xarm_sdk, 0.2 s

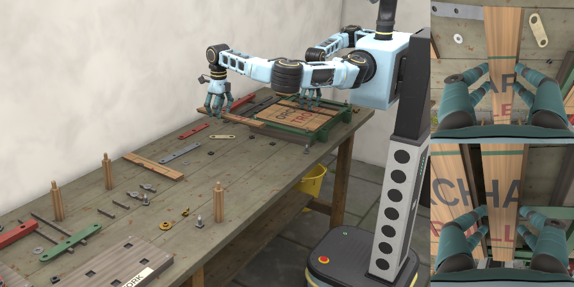R 349 -50 895, 0 8 -100, 1 -100 -8, 53, tips 19 -34 130, 19 36 131, -19 36 131, -19 -34 131. L 484 441 987, 0 0 -100, 1 -100 0, 36, tips 19 26 130, 19 -27 131, -19 -27 131, -19 26 130. Base. Camera -458 1694 1593, 55 -72 -42, -80 -60 -1
right.set_servo_cartesian([349.3, -49.7, 895.0, -175.2, -0.1, 0.8])
right.set_gripper_position(404)
right.move_thumb(18.8, -33.6, 130.2)
right.move_index(18.6, 35.8, 130.8)
right.move_middle(-18.6, 35.6, 130.8)
right.move_ring(-18.6, -34.2, 130.5)
left.set_servo_cartesian([483.7, 441.5, 987.3, 180.0, 0.0, 0.7])
left.set_gripper_position(276)
left.move_thumb(18.6, 25.7, 130.1)
left.move_index(18.6, -26.8, 130.7)
left.move_middle(-18.6, -26.7, 130.6)
left.move_ring(-18.6, 25.8, 130.2)
base.move(0.0, 0.0, 0.0)

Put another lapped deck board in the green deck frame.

right.set_servo_cartesian([345.2, -42.9, 899.3, -169.8, 0.1, 0.8])
right.set_gripper_position(410)
right.move_thumb(18.8, -34.5, 130.2)
right.move_index(18.6, 35.6, 130.8)
right.move_middle(-18.6, 35.2, 130.8)
right.move_ring(-18.6, -34.9, 130.5)
left.set_servo_cartesian([483.5, 441.2, 987.9, 180.0, 0.1, 0.7])
left.set_gripper_position(165)
left.move_thumb(18.6, 14.3, 127.1)
left.move_index(18.6, -6.6, 124.3)
left.move_middle(-18.6, -6.4, 124.2)
left.move_ring(-18.6, 5.4, 123.7)
base.move(0.0, -0.1, 0.0)
